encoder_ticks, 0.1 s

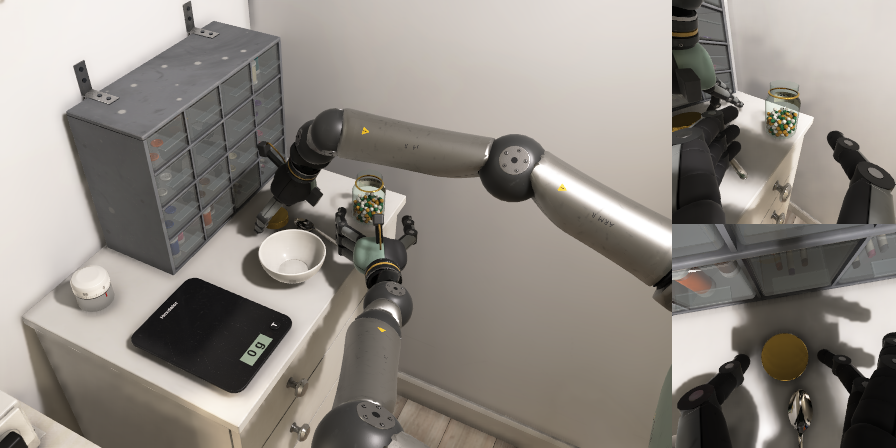R joints 107 13 -133 33 -55 27 -142, 844 -298 23, 45 -5 -89, -9 -100 1, 78, tips 0 -49 145, 23 103 129, 0 47 147, -23 103 129. L joints 97 -2 -120 79 15 -21 -163, 639 -318 64, 50 -86 -13, -86 -51 1, 102, tips 0 60 145, 23 -59 146, 0 -59 146, -23 -59 146. Torso joints 552. Camera 281 513 845, 35 -67 -65, -88 -47 0
3267,2191,540,2422,1420,2356,429,78,0,-49,145,23,103,129,0,47,147,-23,103,129,3156,2023,688,2952,2221,1813,188,102,0,60,145,23,-59,146,0,-59,146,-23,-59,146,552

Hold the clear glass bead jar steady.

3265,2192,541,2424,1422,2353,429,78,0,-49,145,23,102,129,0,47,147,-23,102,129,3155,2023,688,2952,2222,1813,188,102,0,61,145,23,-59,146,0,-59,146,-23,-59,146,552
